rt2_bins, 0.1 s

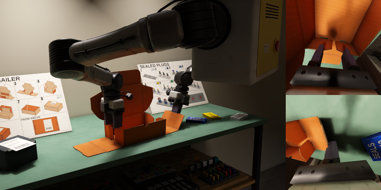R 381 -286 57, 9 30 -95, -28 -91 -31, 0. L 485 46 83, 0 0 -100, -96 28 0, 53. Base. Camera -285 900 442, 57 -79 -21, -81 -58 -2

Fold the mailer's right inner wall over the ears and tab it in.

0 129 132 129 139 125 128 146 128 128 128 128 128 128 109 128 128 128
